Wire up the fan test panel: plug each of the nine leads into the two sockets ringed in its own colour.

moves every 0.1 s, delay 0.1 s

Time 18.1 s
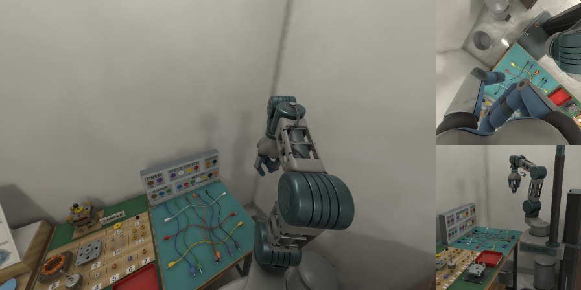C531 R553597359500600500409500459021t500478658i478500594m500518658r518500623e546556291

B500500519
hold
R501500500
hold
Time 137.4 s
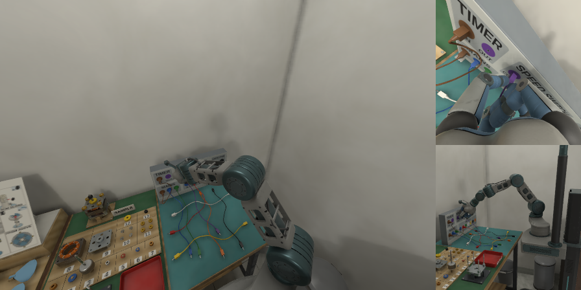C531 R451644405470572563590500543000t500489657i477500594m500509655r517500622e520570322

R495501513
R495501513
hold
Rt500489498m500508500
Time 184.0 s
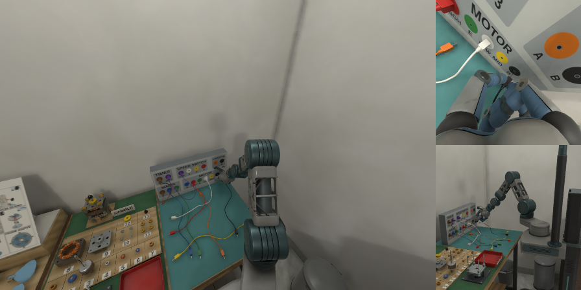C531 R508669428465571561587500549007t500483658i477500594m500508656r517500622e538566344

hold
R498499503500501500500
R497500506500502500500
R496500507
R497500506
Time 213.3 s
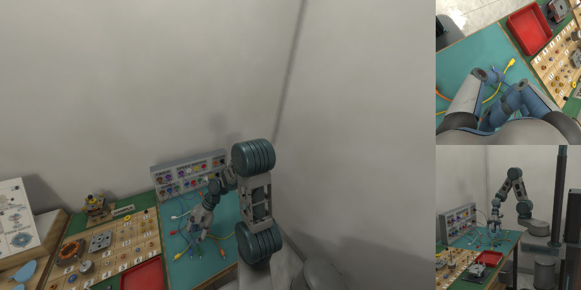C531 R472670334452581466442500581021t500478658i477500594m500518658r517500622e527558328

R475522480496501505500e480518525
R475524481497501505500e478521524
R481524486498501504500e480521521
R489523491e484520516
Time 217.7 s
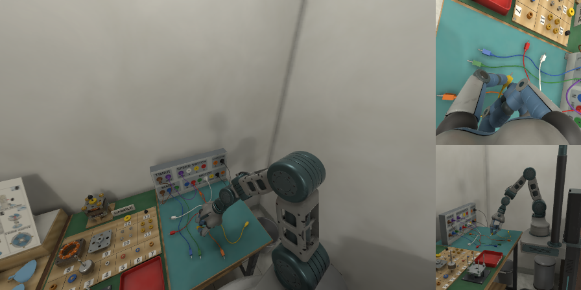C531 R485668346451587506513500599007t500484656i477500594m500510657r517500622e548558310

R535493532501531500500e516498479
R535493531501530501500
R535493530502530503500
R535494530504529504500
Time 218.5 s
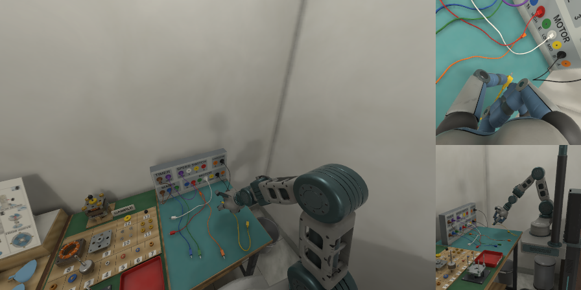C531 R514663373466579550583500556007t500484656i477500594m500510657r517500622e558558298

R502500535506512503500
R494500536504507501500
R486501538
R482502539
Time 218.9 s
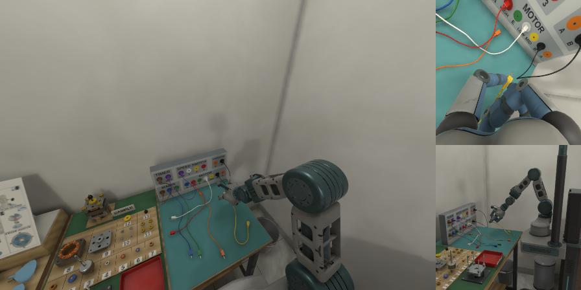C531 R514662387472574561591500542007t500484656i477500594m500510657r517500622e555560304

R481502539
R481502538
R482503537
R482504536
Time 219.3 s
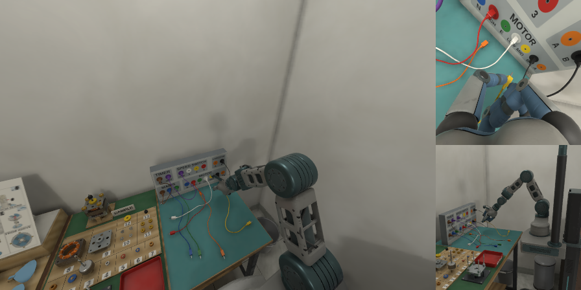C531 R507663404472574561591500542007t500484656i477500594m500510657r517500622e549564316

R484505534
R485507530
R488509524
R491509519
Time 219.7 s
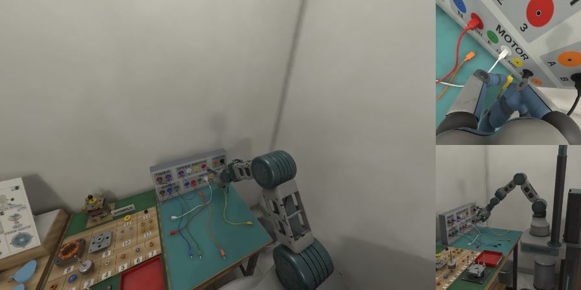C531 R500666417472575560591500542007t500484656i477500594m500510657r517500622e543569328

R494507513
R496504508
R498502504
hold
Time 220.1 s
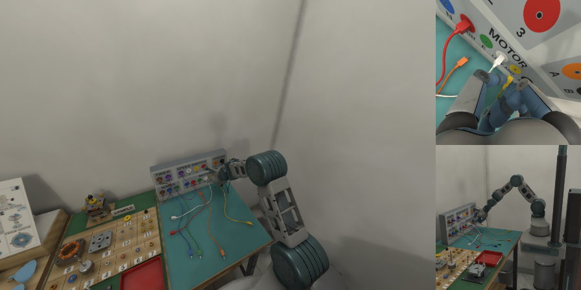C531 R498669422472574561591500542007t500484656i477500594m500510657r517500622e540572334

hold
hold
R499499502
R497499505
R496500506
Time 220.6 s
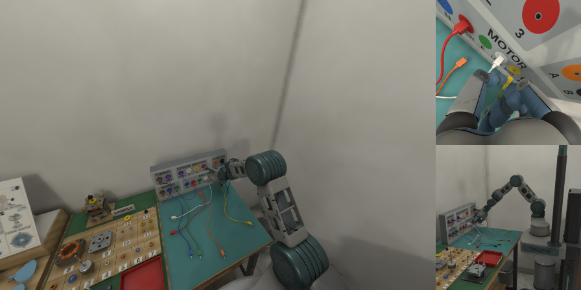C531 R498668423472574561591500542007t500484656i477500594m500510657r517500622e540573334

R497501505
R499500504
hold
hold
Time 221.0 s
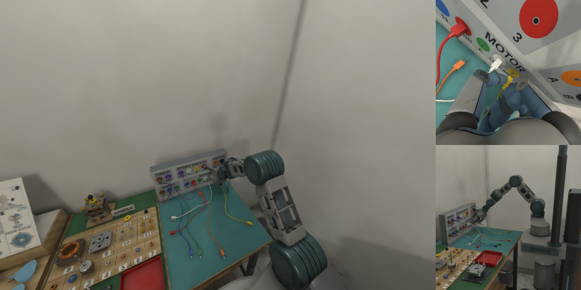C531 R497669425472574561591500542007t500484656i477500594m500510657r517500622e539573336

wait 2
R500500500
R501500498
R502500496
R503499496
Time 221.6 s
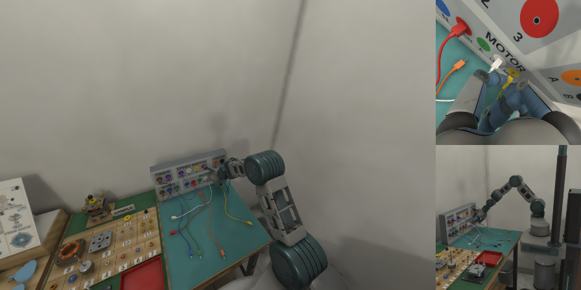C531 R497669424472574561591500542007t500484656i477500594m500510657r517500622e539573335

R502499497
hold
hold
hold
R499500501502504501500
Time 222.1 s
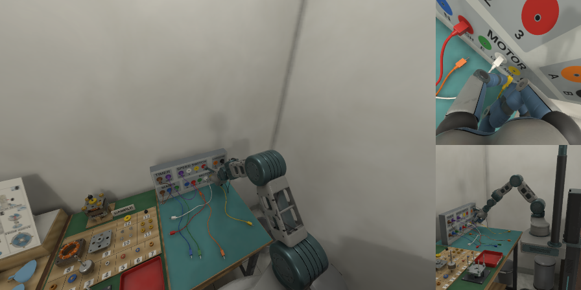C531 R498668423472574561591500542007t500484656i477500594m500510657r517500622e539573334

R498500503503507502500
R496500504503506501500
R498500505e496506501
R498500503
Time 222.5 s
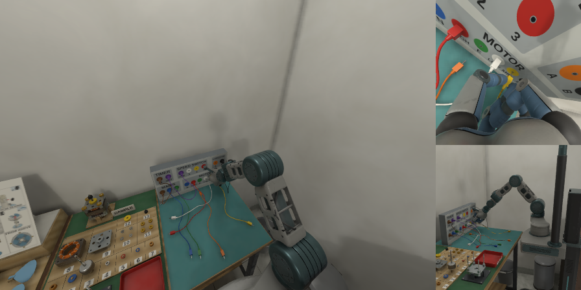C531 R497668424475572565593500536007t500484656i477500594m500510657r517500622e537573334

hold
hold
hold
hold
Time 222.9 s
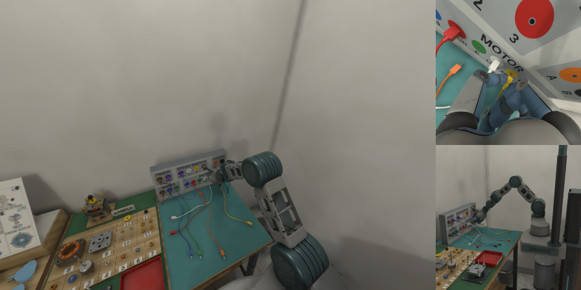C531 R497669425475572565593500536007t500484656i477500594m500510657r517500622e537574334

R498501505
R496502508
R496501507
R498501504
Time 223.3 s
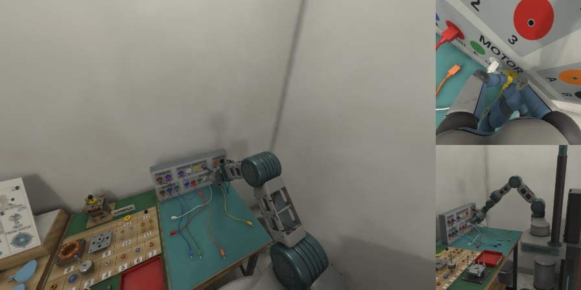C531 R496669426475572565593500536007t500484656i477500594m500510657r517500622e536575336

Rt500499503m500495499
Rt500499505m500493499
Rm500491498
Rt500503502m500489496
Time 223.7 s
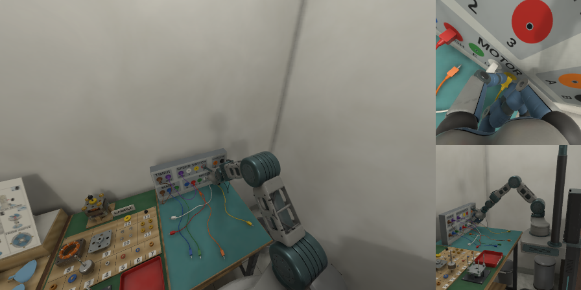C531 R495669427475572565593500536008t500482659i477500594m500509657r517500622e536575336

Rt500506498m500489495
Rt500489500m500508501
Rt500489498
Rt500489497
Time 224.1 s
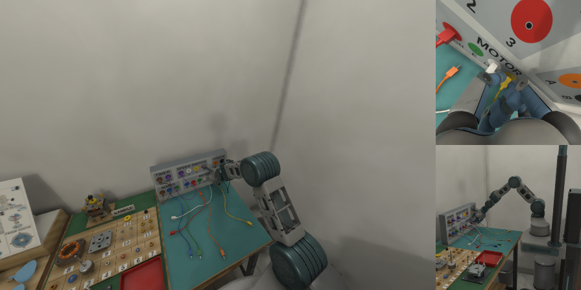C531 R496669427475572565593500536009t500480661i477500594m500508658r517500622e536575336

Rt500491499m500508500
Rt500491501m500504500
Rt500493504m500501500
Rt500496505m500499499
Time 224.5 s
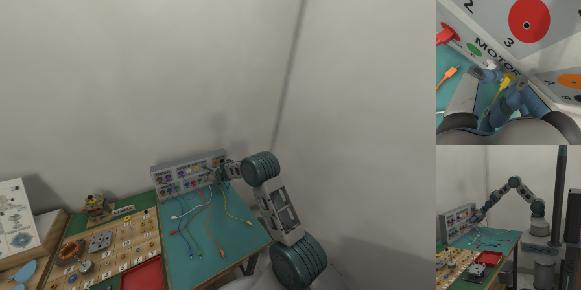C531 R496669428475571566594500535028t500471658i477500594m500518658r517500622e536575336

Rt500503504
Rt500504504
Rt500505502
Rt500502499
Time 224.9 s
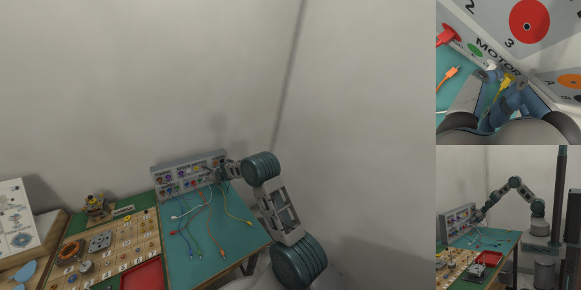C531 R496669427475571565593500536024t500474663i477500594m500517658r517500622e536575336

Rt500499496
Rt500489498
Rt500489497
R501501498500499500500t500489497
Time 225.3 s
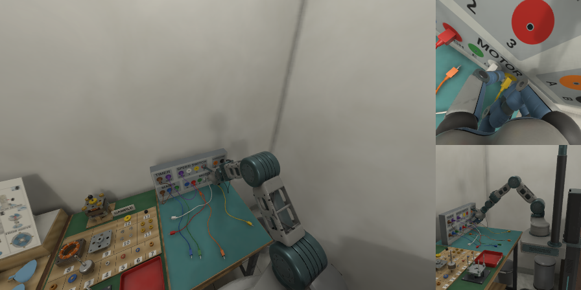C531 R496669427475572565593500536023t500474660i477500594m500517657r517500622e536575336

R500502494500498500500t500491498
R501504490500496500500t500495502
R501505487501495501500t500502505
R501505489501495501500t500505504
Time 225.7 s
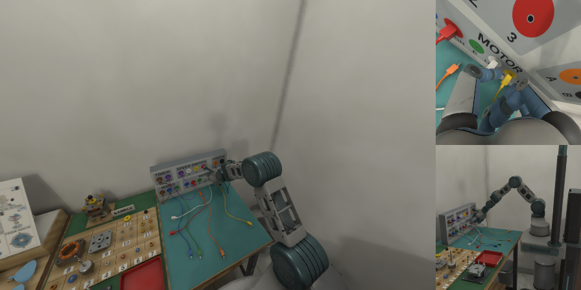C531 R497670426474571565593500538030t500468657i477500594m500517657r517500622e537575335

R502504492500496500500
Rt500502501
hold
Rm500501500
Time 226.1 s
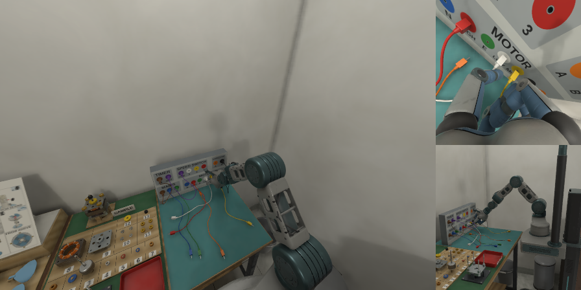C531 R497671422470571564590500543026t500472661i477500594m500517657r517500622e539575334

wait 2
Rt500519496m500489498
Rt500520495m500490498
Rm500490497
hold
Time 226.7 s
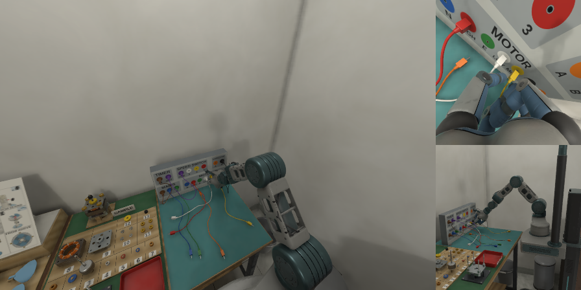C531 R497671422470571564590500543005t500487659i477500594m500511656r517500622e540575334

Rt500506497m500493498
Rt500509495m500490496
Rt500511493m500487495
Rt500513491m500486493
Rt500515490m500484491
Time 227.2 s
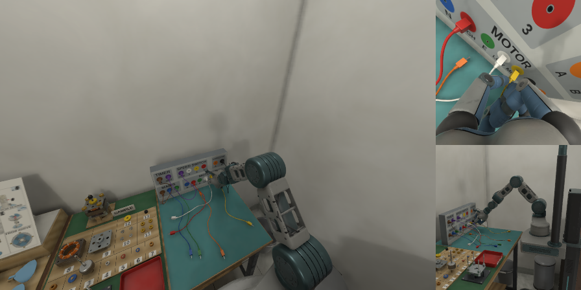C531 R497671422470571564590500543000t500489658i477500594m500507657r517500622e539575334

Rt500518488m500485490
hold
hold
R499499503
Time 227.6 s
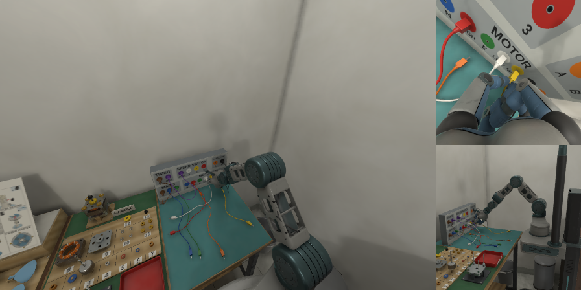C531 R497671422470571564590500543000t500490657i477500594m500507656r517500622e540575334

R497498505
R496497508
R495498510t500503500m500496498
R495499512t500505500m500494497
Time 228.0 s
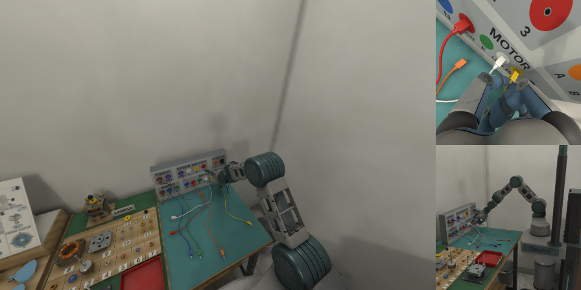C531 R497671424470571563590500543000t500491656i477500594m500508656r517500622e539575335

R493499513t500507500m500491496
R493498512t500510498m500488495
R494497512t500511496m500486493
R494498514t500511493m500484491
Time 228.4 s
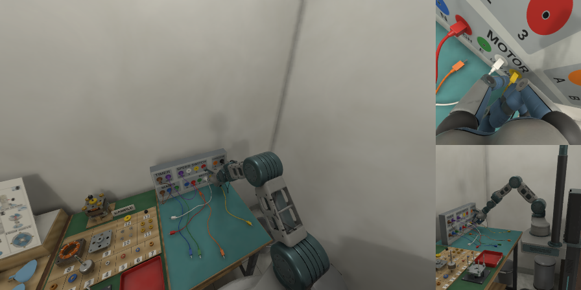C531 R496671426470572563590500543000t500491659i477500594m500510657r517500622e538576337

hold
hold
Rt500502497m500492496
Rt500503496m500489494
Rt500489498m500508500
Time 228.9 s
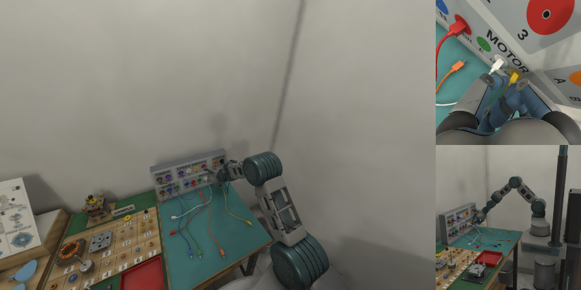C531 R496671426470572562590500543000t500490658i477500594m500509657r517500622e538576338

Rt500489498m500508500
Rt500489497m500508500
Rt500490501m500508500
Rt500493505m500508501
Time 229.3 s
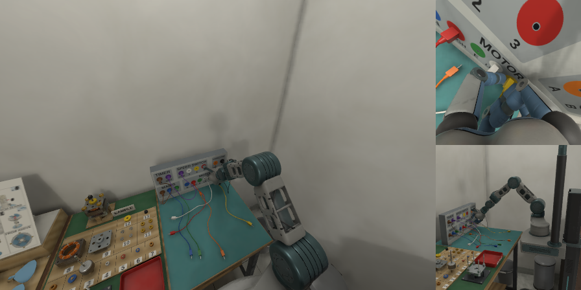C531 R495670428470571564590500543016t500480654i477500594m500515656r517500622e538576338

Rt500498506m500503501
Rt500505504m500500502
Rt500505504m500497502
Rt500502503m500497501
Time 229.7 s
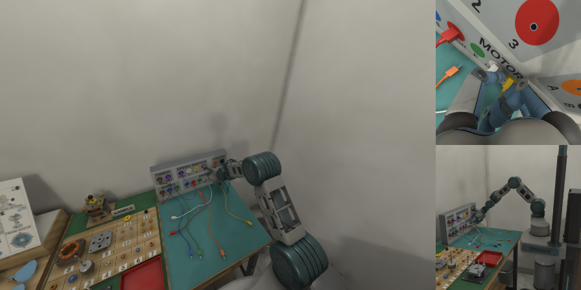C531 R495670428470571564590500543022t500479659i477500594m500520657r517500622e538576338

Rt500498502m500499500
Rt500494499m500500499
Rt500489498
Rt500489497
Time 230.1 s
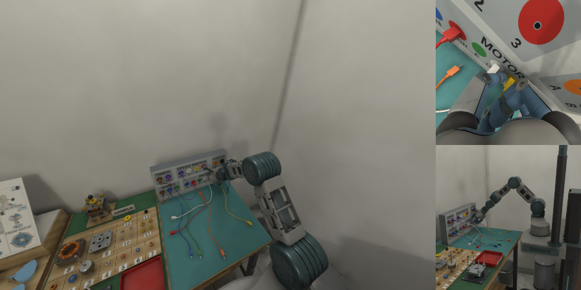C531 R495670428470571564590500543017t500481660i477500594m500517657r517500622e538576338

R498500499t500489497
R498497497t500492498
R499493495t500495502m500503501
R502485490t500500505m500501500
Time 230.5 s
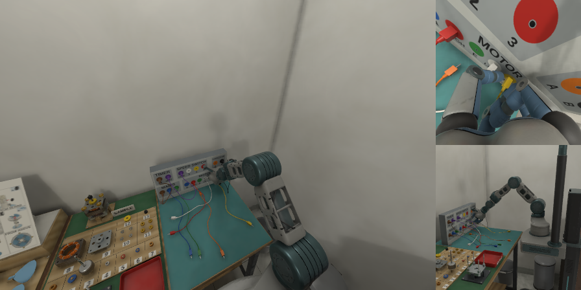C531 R495670428470571564591500542025t500473655i477500594m500517656r517500622e538576337

R506478486t500511503
R510470480t500511502
R513467475t500505500m500500501
R515465470t500499499
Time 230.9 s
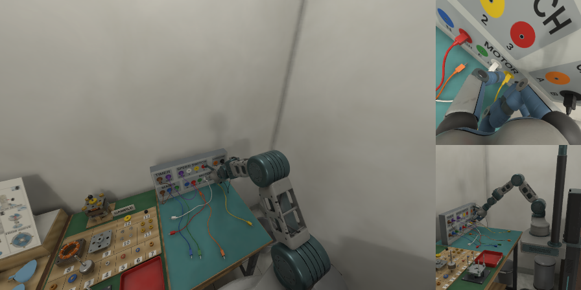C531 R497661422470571564590500543019t500480659i477500594m500518656r517500622e541570330

R516465466
R516466464t500498499
R514467464500498500500
R508472463499494500500
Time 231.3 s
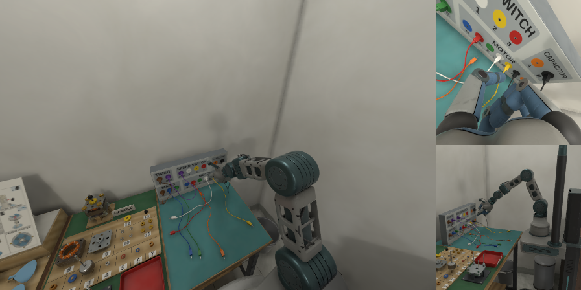C531 R503647409470570564590500543021t500479658i477500594m500518658r517500622e550561314

R498478461499490500500
R484486459499483500500
R474492458500477500500
R467500458500473500500
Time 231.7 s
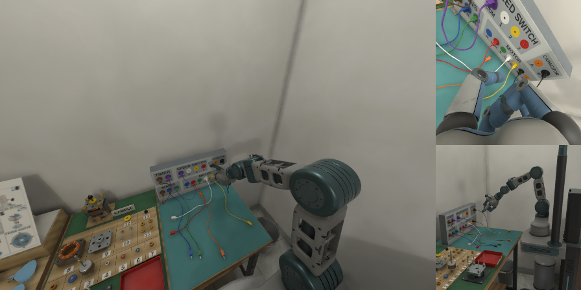C531 R502637393461571559584500555021t500478658i477500594m500518658r517500622e558556299

R464507459499472500500
R464518462499473500500
R466527465499474500500
R469536467500476500500e486510526
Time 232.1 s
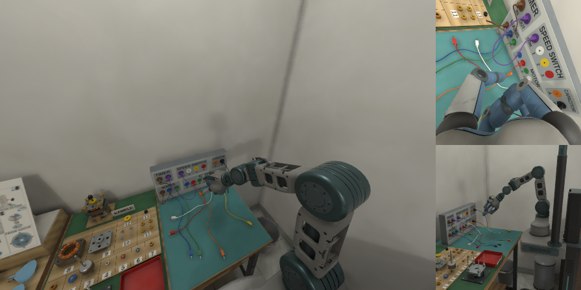C531 R488640376442571541558499582021t500478658i477500594m500518658r517500622e558556298

R471542470500478501500e483514531
R472545471499479501500e479516536
R473545474499480500500e476518538
R475543481500483500500e475521537
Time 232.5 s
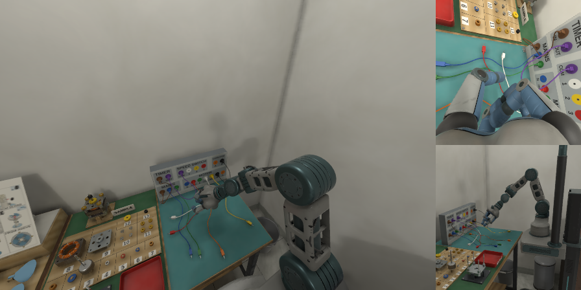C531 R475656362432571520529500596021t500478658i477500594m500518658r517500622e551560310

R477540489500486500500
R480533502500491500500
R483526513500495500500
R486518519
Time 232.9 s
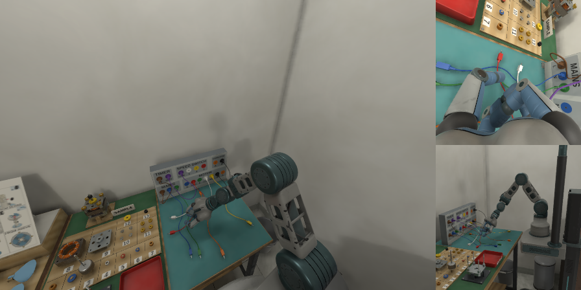C531 R465672357430571506508500600021t500478658i477500594m500518658r517500622e540569325

R489512521
R492506517500500500500
R495503512
R497501506
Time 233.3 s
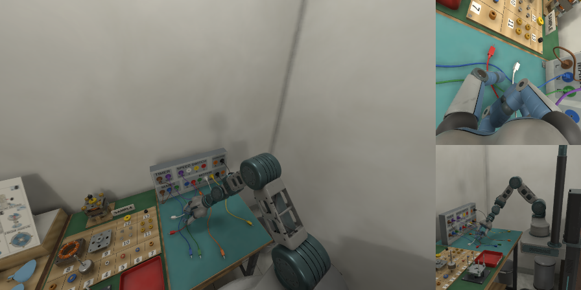C531 R460678365430571504506500600021t500478658i477500594m500518658r517500622e536575334

hold
hold
hold
hold
R493499501500499500500
